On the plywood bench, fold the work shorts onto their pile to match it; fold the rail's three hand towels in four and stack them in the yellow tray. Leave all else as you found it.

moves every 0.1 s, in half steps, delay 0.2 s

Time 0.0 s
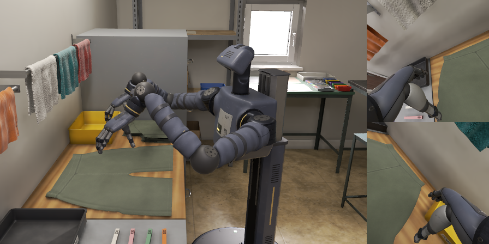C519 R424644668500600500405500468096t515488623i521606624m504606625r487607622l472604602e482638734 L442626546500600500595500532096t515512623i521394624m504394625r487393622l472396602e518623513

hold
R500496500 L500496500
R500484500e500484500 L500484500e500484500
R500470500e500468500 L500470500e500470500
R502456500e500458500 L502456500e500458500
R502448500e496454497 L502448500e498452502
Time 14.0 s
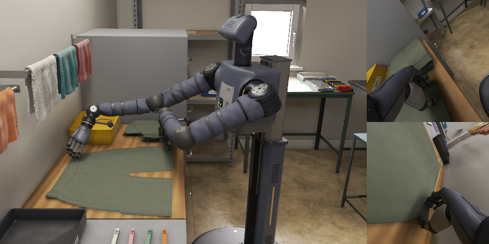C519 R377678641462592498499497400031t515526624i521571625m504572625r488570622l472572609e467628688 L484678672500600500501500400031t516474624i521429625m504429625r488430622l472428609e503628571

R500504502t500503500i500494500r500496500l501496500 L500502500t500499500i500502500r500505500l500505500
Rt499493504i500499501m500498501r500495500l500495500 L500502500t498519504i500491501m500495501r500495500l500495500
R500500500t498491504i500501501r500495500l500495500 L500500500t498519504i500491501
Rt499495502i500500501m500498501l500496500 Li500493501
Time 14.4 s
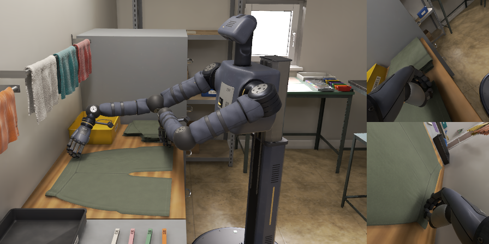C519 R377678641462592498499497400003t517545619i520561623m504565624r488565622l473567609e467628688 L484678672500600500501500400010t516460621i521437624m504434624r488435622l472433609e503628571

Rt500499501i500499501m500498500r500497500l500497500
Rm500498500l500498500 Lt500503500
Rt500501500i500498500m500498500r500497500l500498500 Lt500502500
Rm500498500l500497500
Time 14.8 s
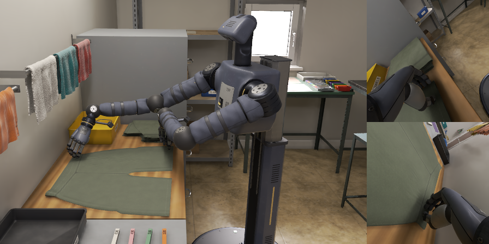C519 R377678641462593498499497400007t516539622i520560625m504562625r488560622l472562609e467628688 L484678672500600500501500400034t515477624i521429625m504428625r488428622l472426609e503628571

Rt499499501i500499500r500498500 L500502500
Rt499497501 L500504500
Rt499496501i501500500r500499500 Lt501501501
Rt500497501r500498500l500499500 L498504500
Rt500497501 L498506500
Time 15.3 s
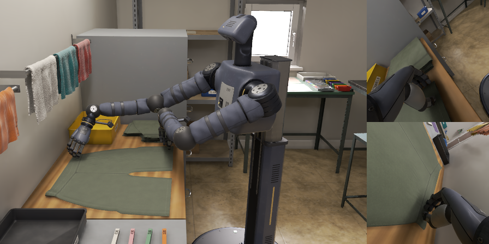C519 R377678641462593498499497400007t515538623i520560625m504561624r488558622l472559609e467628688 L485678672500600500501500400034t515478624i521429625m504428625r488428622l472426609e503628571

Ri500501501m500500501
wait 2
Rl500499500
Lt501499500r500501500
Lt500494499i500502500m500501500r500505500l500505500
Lt501486497i500506499m500503499
Lt502478494i500510498m500505499r500504500
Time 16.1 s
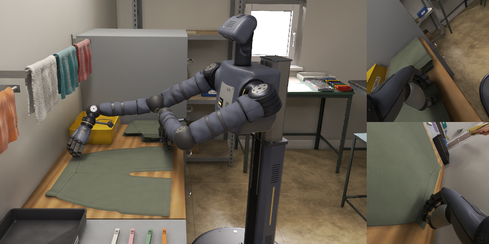C519 R377678641462592498499497400010t515535624i521560625m504561625r488556622l472558609e467628688 L484678672500600500501500400035t515478625i521429625m504428625r488429622l472426609e503628571

Li500509498m500505499r500503500l500503500
Lt502483495i500509498m500506499r500503500l500503500
L500504500t501491497r500503500l500503500
Lt500499500i500502500m500503500r500503500l500503500
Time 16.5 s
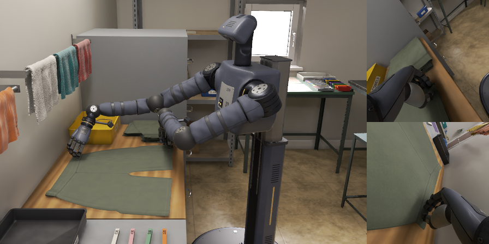C519 R377678641462592498499497400010t515535624i521560625m504561625r488556622l472557609e467628688 L484679672500600500501500400010t516460620i521438624m504433624r488434622l472432609e503628571

L500504500t500503502i500501501r500504500l500504500
Lt500505503i500499501m500500501
L500506500t500506503i500498501
Lt500506502
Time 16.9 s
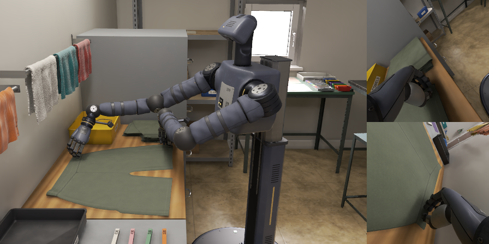C519 R377678641462592498499497400010t515535624i521560625m504561625r488556622l472557609e467628688 L484679672500600500501500400006t516459621i521440624m504436624r488438622l472436610e503629571

Lt500508502i500496501m500499501r500498500l500498500
Lt500511502i500495501m500498500r500495500l500495500
L500506498t500511502i500495501m500498500r500495500l500495500
Lt500511502i500495501m500498500
L498506498t500507502i500497501m500499501r499500500l500501500
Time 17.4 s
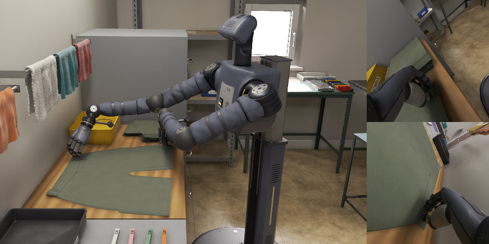C519 R377678641462592498499497400011t515535624i521560625m504561625r488556622l472557609e467628688 L484679672500600500501500400013t515465622i521438625m504435625r488436622l472434610e503629571

Lt501500501i500501500r500505500l500505500
Lt502489497i500506498m500503499
Lt503480494i500511497m500506498
hold
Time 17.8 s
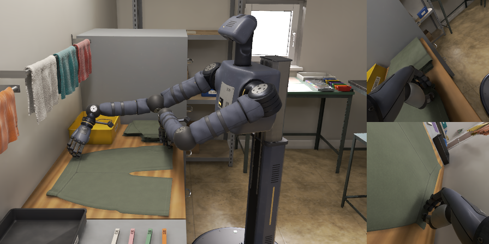C519 R377678641462592498499497400011t515535624i521560625m504561625r488556622l472557609e467628688 L485678672500600500501500400018t515468623i521436625m504434625r487437622l472436610e503628571

Lt503479490i499511496m500507498r500501500l500501500
Lt503481491i499512496m500506498r500502500l500502500
Lt504477488i499515494m500507497
L500506500t504478489r500502500l500502500
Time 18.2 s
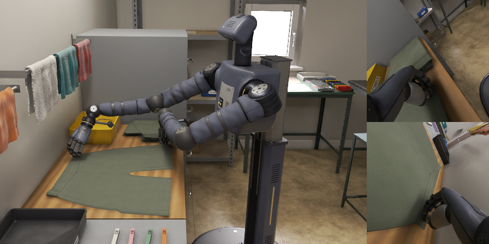C519 R377678641462592498499497400011t515535624i521560625m504561625r488556622l472557609e467628688 L484679672500600500501500400002t515457621i521441624m504439624r488440622l472438610e503629571

Lt505474486i499518493m500508497r500502500l500502500
Lt505473485m500509497
L498508500t505472484i499520492r500502500l501502500
Lm501509497
L498508500t506471483i501521491m501509496r500502500l500502500
L498506500m501509496
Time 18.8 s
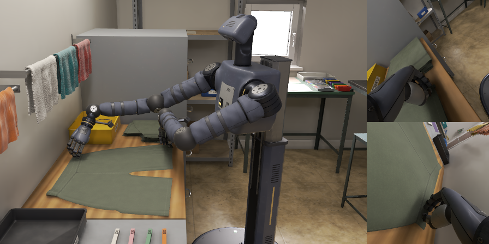C519 R377678641462592498499497400011t515535624i521560625m504561625r488556622l472557609e467628688 L485679672500600500501500400000t514456621i519441624m503441624r488443622l472441610e503629571

hold
L500508500i498521491m501510496r500501500l500501500
Lt506472484r500501500
hold
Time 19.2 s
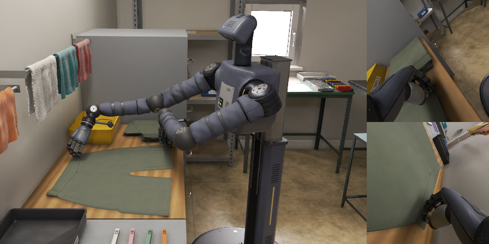C519 R377678641462592498499497400011t515535624i521560625m504561625r488556622l472557609e467628688 L484679672500600500501500400000t514454620i523442624m504441624r488445622l472443610e503629571

Li501521491r500501500
Li501522491l500501500
hold
L498508500t508471483m500511495r500501500
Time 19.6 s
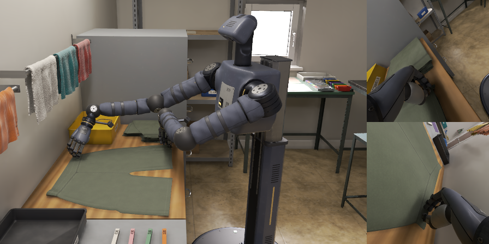C519 R377678641462592498499497400011t515535624i521560625m504561625r488556622l472557609e467628688 L485678672500600500501500400000t512454620i520442625m505441625r488446622l472444610e503629571

Li494516492m500512495r500502500l500501500
Li493513494m500513495
hold
R500502502498500498500t500499501l500501500
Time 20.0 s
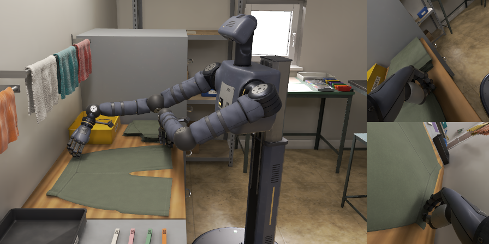C519 R377678641462592498499497400011t515535624i521560625m504561625r488556622l472557609e467628688 L484679672500600500501500400000t512452620i526449623m505440625r488447622l472445610e503629571

R500496502t500498501r500503500l500503500 Li498516492l500501500
R498492502497498495500t500495500i500504500m500503500r500508500l500507500 L498508500t510472484i499517491
R498488502493496495500t500498500i500502500m500501500r500506500l500505500
R500488502493498495500t500493500i500506500m500506500r500509500l500508500
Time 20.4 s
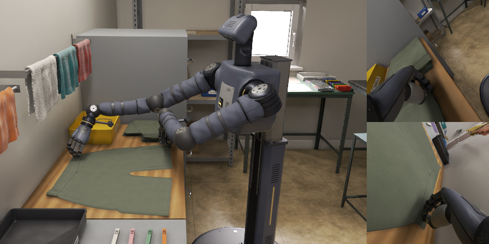C519 R377677641464593496499496400013t515533624i521561625m504561625r488559622l472561609e467627688 L485678672500600500501500400000t508452619i519447624m504440625r488447622l472446610e503629571

R499496506t500498500i500502500m500502500r500503500l500504500 Lm501514494r500502499
R499500506498498498500t500493500i500507500m500507500r500507500l501508500 Li500518491
R499502506498498498500t500498500i500502500m500502500r500502500l501502500
R499502504496498497500t500493500i500507500m500507500r500507500l500507500
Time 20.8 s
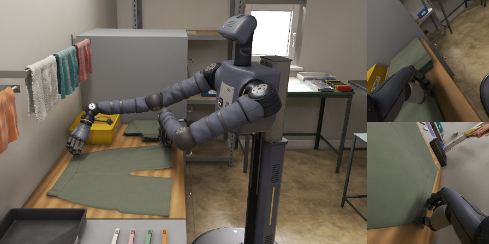C519 R377675642466594493500492400023t515528624i521566625m504566625r488566622l472568609e466625687 L484678672500600500501500400000t509451620i520447624m504440626r487447622l472446610e503629571

R499500506t500498500i500502500m500502500r500502500l500501500
R499502504498500500500t500494500i500505500m500505500r500506500l500506500
R500506502498500500500
R500510502
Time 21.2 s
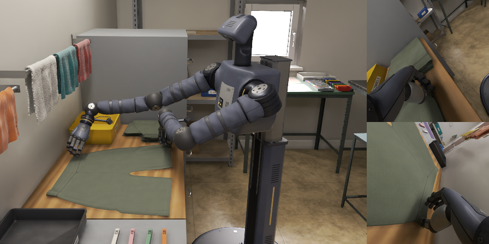C519 R377676642467594491501491400034t515523624i521572625m504571626r488572622l472573609e466625687 L484678672500600500501500400000t509451620i521448624m505440626r487447622l472446610e503629571

R500510502
R500510500
R500506500
hold
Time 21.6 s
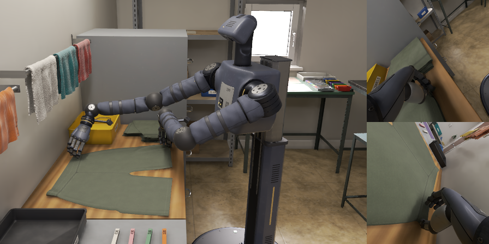C519 R378677642467594490501490401039t514520624i521574625m504574626r488575622l473577609e466625686 L484678672500600500501500400000t509451620i521448624m505440626r487447622l472446610e503629571

Rt501500500
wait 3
R498504502
hold
Rt501499501
hold
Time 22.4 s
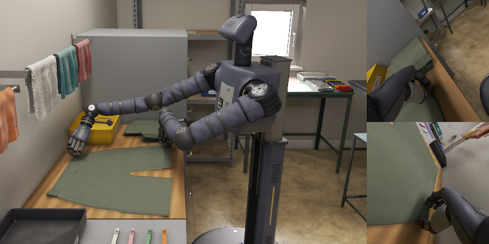C519 R377678643467594490501490401039t515520624i521574625m504574626r488575622l473577609e465625686 L484678672500600500501500400000t509451620i521448624m505440626r487447622l472446610e503629571

hold
Rt501499500
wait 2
R498506500
hold
Rt501499500
hold
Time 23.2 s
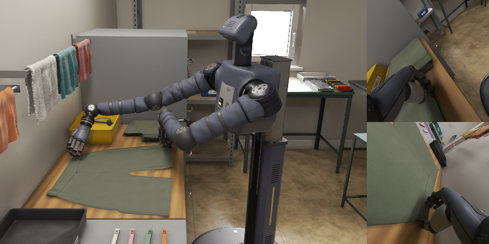C519 R377677642467594490501490400040t515519624i521574625m504574626r488575622l473577609e465624686 L484678672500600500501500400000t509451620i521448624m505440626r487447622l472446610e503629571

Rt501499500
hold
R500508502
Rt501500500i500499500m500499500r500496500l500497500
Rt501509499i500495499m500497499r500493500l500494500
Rt501518496i500491498m500495498
Rt502522495i500489498m500494499r500496500l500496500
Rt502519495i500490498m500494499r500497500l500497500
Rt501510498m500495500r500496500l500496500
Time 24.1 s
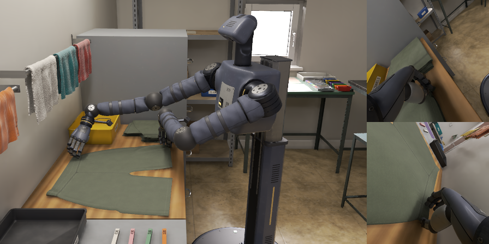C519 R377678643467594490501490400023t515531622i521568624m504570624r488569622l472571609e465624685 L484678672500600500501500400000t509451620i521448624m505440626r487447622l472446610e503629571

R498504502t500500501i500496500r500495500l500495500
R498506500t499495502i500498500r500495500l500495500
R498506500t499494502r500496500l500496500
Rt499494502i500500501m500499501r500497500l500497500
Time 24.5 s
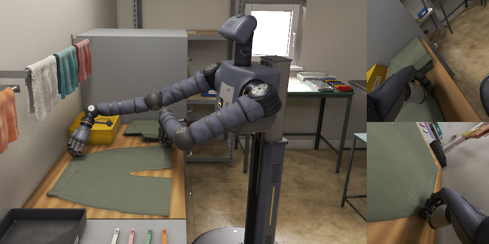C519 R377678642467594490501490401008t517540621i521563624m504565624r488564622l472566610e465624685 L484678672500600500501500400000t509451620i521448624m505439626r487447622l472446610e503629571

Rt499495502i500501501m500500501
R497508504t499495502
Rl500499500
Rt500495501i500502501m500501500r500502500l500502500
Rt500493501i500504501m500503500r500506500l500506500
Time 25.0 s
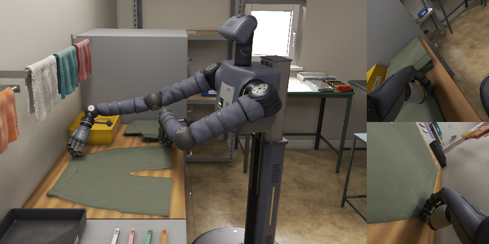C519 R377678642467594490501490401014t515534623i521562624m504564625r488560622l472562610e465624685 L484678672500600500501500400000t509451620i521448624m505439626r487447622l472446610e503629571

Rt500491501i500506501m500504500r500508500l500508500
Rt500491501
Rt501492501i500505500
Rt501497501i500501500r500497500l500497500
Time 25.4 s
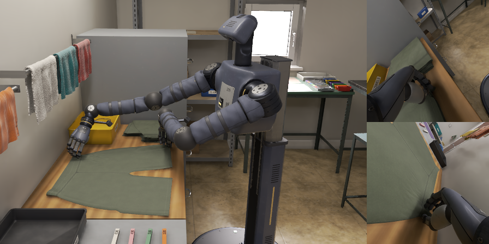C519 R377678642467594490501490401021t514531623i521566625m504567625r488567622l472569610e465624685 L484678672500600500501500400000t509451620i521448624m505439626r487447622l472446610e503629571

Rt501504500i500497500m500498500r500494500l500494500
R500508502t502513497i500492498m500496499
Rt503522493i500487497m500494498
Rt504525490i500485495m500493497
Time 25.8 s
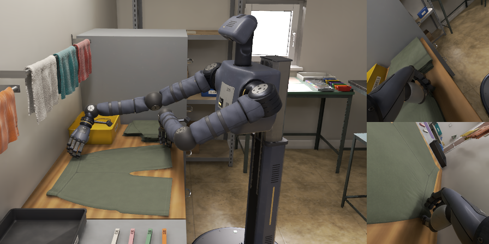C519 R377678642467594490501490401021t514531623i521566625m504567625r488564622l472566610e465624685 L484678672500600500501500400000t509451620i521448624m505440626r487447622l472446610e503629571

R497508504t502517493r500499500l501499500
Rt502516493i499486496m500494499r500498500l501498500
Rt501517492i499485495m500493498
Rt502519490i499482494m500492498r500498500l500498500
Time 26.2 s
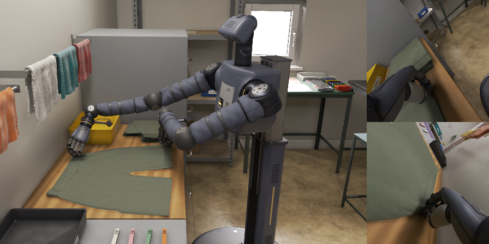C519 R377678642467594490501489401002t517546619i521562624m504564624r488562622l472564610e465624684 L484678672500600500501500400000t509451620i521448624m505440626r487447622l472446610e503629571

Rt502521489i499480493m500490497r500497500l500498500
Rt502522488l500498500
Rt502524487i499479492m501490496l500498500
Rt503525486i500478491m501490496r500498500l500498500
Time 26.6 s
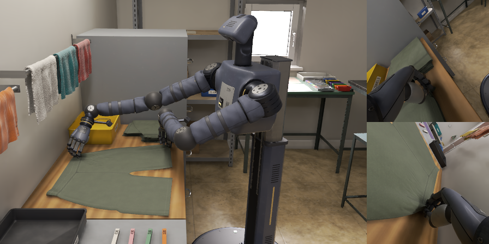C519 R377678642467594489501489401000t517546619i520562625m503561624r488558622l473561610e465623684 L484678672499600500501500400000t509451620i521448624m505439626r487447622l472446610e503629571

Ri500477491l500498500
Rm501490496r500498500l500498500
Rt503525485
R498506502i504476491
Rm501491496r500499500
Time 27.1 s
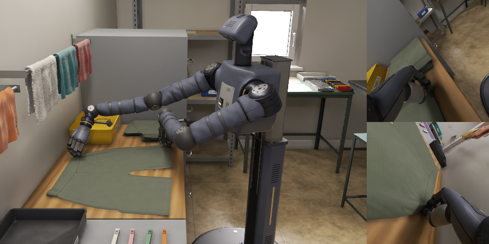C519 R377678642467594490502489401000t517547620i516562625m504559624r488556622l473558610e465623684 L484678672500600500501500400000t509451620i521448624m505439626r487447622l472446610e503629571

Rl500499500
R502514502t498526485i495476490m500490496r500499500
Rl500499500
Rt497527484r500499500l500499500
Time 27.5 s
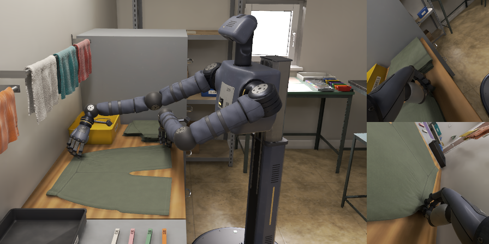C519 R377677642467594489501489401000t524547620i527561626m504557624r488555622l472557610e465623684 L484678672500600500501500400000t509451620i521448624m505439626r487447622l472446610e503629571

R501514504r500498500l500498500
Rt497527484i493476490
Rm501494497
R502514502i493475489m501494497
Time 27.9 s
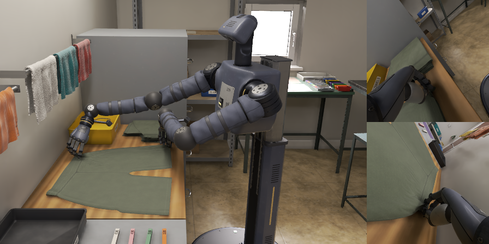C519 R377677642467594489501489401000t524547620i527561626m504554623r488554622l472555610e465623684 L484678672500600500501500400000t509451620i521448624m505439626r487447622l472446610e503629571

Rt499527484i496474489
hold
hold
Ri498472489
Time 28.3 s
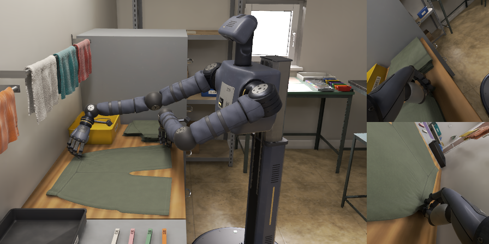C519 R377678642467594489501489401000t522548620i523563626m504554623r488553622l472555610e465624685 L484678672500600500501500400000t509451620i521448624m505439626r487447622l472446610e503629571

hold
R498508502 L500508500
R500502500504502503500m500494497r500499500l500499500 L501500496
R502492498505502505500t499527483 L499488492
R503480492505502507500 L500472488m500515493
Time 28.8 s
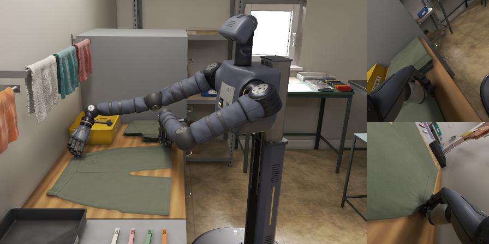C519 R377678642467594490501489401000t522549620i520563627m504553623r488553622l472555610e465625686 L484678672500600500501500400000t509451620i521448624m505439626r487447622l472446610e503628571

R504472488505502509500t499525485m501494498 L501458482500502498500
R506470487505504509500t498519490i500477491m501496499 L500454474502502498500
R504472484503504508500t496512495i500481494m501499500 L498456471
R502478486503504508500t496509497i500483495r500499500l500499500 L498456469502502500500
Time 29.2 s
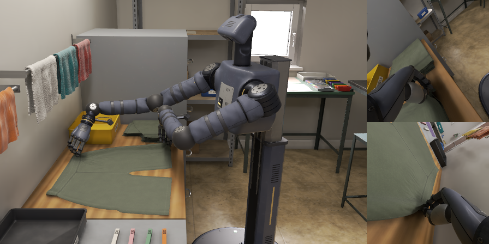C519 R378674641462592494500493400000t522548620i520563627m503553623r488552622l472554610e468628690 L484672668501600500500500400000t509451620i521448624m504439626r487447622l472446610e502625567

R502480486503504508500m501499500 L499458467502502500500
R504482486503504508500i500482494 L497460465504502501500e493470461
R502482484503504506500 L497462465e490456458
R502484484503504506500m500497499 L495462463502502498500e493462461
